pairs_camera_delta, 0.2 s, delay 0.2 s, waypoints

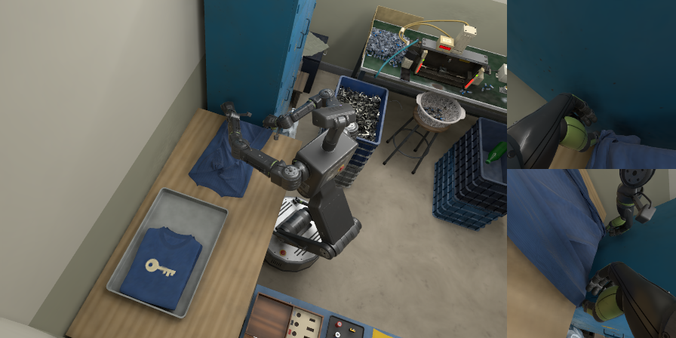R 103 -259 2154, 9 18 98, -90 -40 16, 16, tips 15 32 124, 21 62 125, 4 63 125, -13 63 122, -27 65 109. L -153 -363 2185, -16 18 97, 17 97 -15, 16, tips 15 -31 125, 21 -62 125, 4 -62 125, -13 -63 121, -27 -65 109. Base. Camera 2490, 9 -53 -84

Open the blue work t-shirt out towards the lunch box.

R: position x=+1 y=-3 z=-5 rotation rx=+0.0 ry=+0.0 rz=+0.0 grip=+1 thumb thumb_x=+0 thumb_y=+0 thumb_z=+0 index index_x=+0 index_y=+0 index_z=+0 middle middle_x=+0 middle_y=+0 middle_z=+0 ring ring_x=+0 ring_y=+1 ring_z=+0 little little_x=+0 little_y=+0 little_z=+0 | L: position x=+1 y=-2 z=-6 rotation rx=+0.1 ry=+0.1 rz=-0.1 grip=+1 thumb thumb_x=+0 thumb_y=+0 thumb_z=-1 index index_x=+0 index_y=+0 index_z=+0 middle middle_x=+0 middle_y=+0 middle_z=+0 little little_x=+0 little_y=+0 little_z=+0 | base forward=+0 left=+0 turn_left=+0.0
